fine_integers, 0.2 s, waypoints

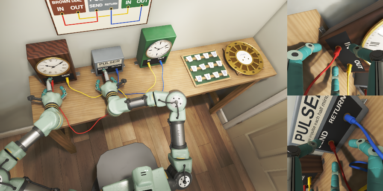R 638 3 47, 93 2 -36, -36 0 -93, 70, tips 0 -43 146, 37 21 146, -37 21 147. L 644 275 47, 92 -3 -38, 38 -1 93, 70, tips 0 43 147, 37 -21 147, -38 -21 147. Base. Camera 87 99 995, 37 -26 -89, -30 -94 14
63820,313,4682,-14809,14639,-9970,7021,0,-4349,14647,3699,2129,14625,-3744,2144,14668,64370,27522,4733,15100,14577,9770,7024,0,4307,14659,3741,-2130,14688,-3752,-2148,14705,0,0,0

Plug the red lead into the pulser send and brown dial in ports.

63020,332,5030,-14808,14639,-9970,7024,0,-4292,14626,3729,2150,14609,-3731,2123,14670,63572,27541,4953,15100,14577,9770,7099,0,4319,14652,3772,-2171,14651,-3808,-2185,14687,15,-2,-2
